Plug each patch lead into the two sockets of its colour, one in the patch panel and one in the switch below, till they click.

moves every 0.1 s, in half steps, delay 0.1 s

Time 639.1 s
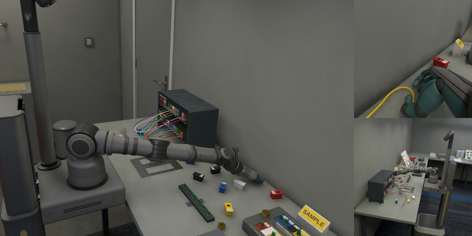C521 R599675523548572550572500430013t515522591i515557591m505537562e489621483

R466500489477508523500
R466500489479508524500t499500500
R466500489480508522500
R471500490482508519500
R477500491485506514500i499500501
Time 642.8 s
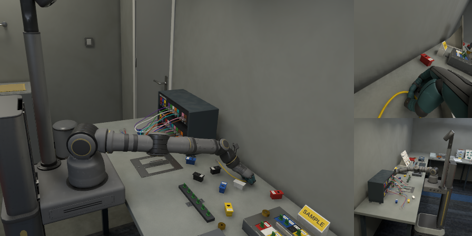C521 R591676519537588530563500422000t515531590i517542592m505537562e489617486

Rm500500497
Rm500500497
hold
Rm500500497
hold
Rm500500497
hold
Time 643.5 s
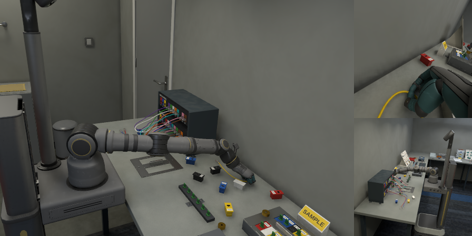C521 R591676519537588530563500422000t515531590i516542592m505537554e489617486

R500498500m500500498
R498482499m500501498
R496464499
R493450500t502515491i503486488e509468470
R494450501t501511494i502489492e503472471
R496464499t501508496i502492494
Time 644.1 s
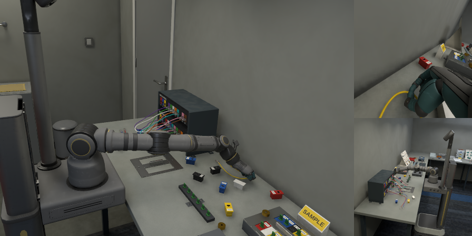C521 R590670519537588530563500422000t515531591i516542592m505538553e490613482

hold
hold
hold
hold
R498482506501500498500
R495462511
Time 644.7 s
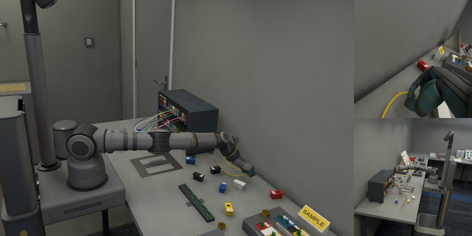C521 R590667519537588530563500422000t514531591i516542592m505538553e490612481

R492436519502500497500
R489420524502500497500
R487412530502500497500
R485408533502500497500
R483404539502500497500
